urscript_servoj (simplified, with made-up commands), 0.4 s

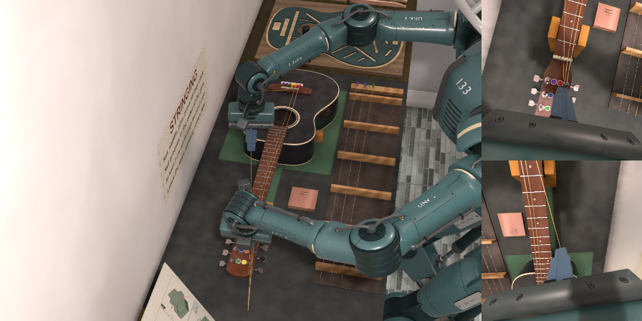R joints 90 0 -104 45 -79 78 123, 589 -15 832, 1 3 -100, 98 18 1, 0. L joints 80 51 -95 77 108 -66 -70, 532 266 795, 2 -38 -93, -100 -1 -2, 0. Torso joints 324. Base. Camera 284 1339 2086, 17 -71 -69, -98 -22 -2
right: servoj([1.5640, 0.0075, -1.8237, 0.7861, -1.3780, 1.3598, 2.1459])
right: rq_move(255)
left: servoj([1.4010, 0.8881, -1.6662, 1.3404, 1.8828, -1.1494, -1.2194])
left: rq_move(255)
set_torso([0.324])
set_base([0.000, 0.000, 0.0000])

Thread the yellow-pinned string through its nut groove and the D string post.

right: servoj([1.5648, 0.0087, -1.8242, 0.7864, -1.3791, 1.3603, 2.1454])
right: rq_move(254)
left: servoj([1.4043, 0.8866, -1.6662, 1.3353, 1.8845, -1.1600, -1.2196])
left: rq_move(220)
set_base([0.000, 0.000, -0.0002])
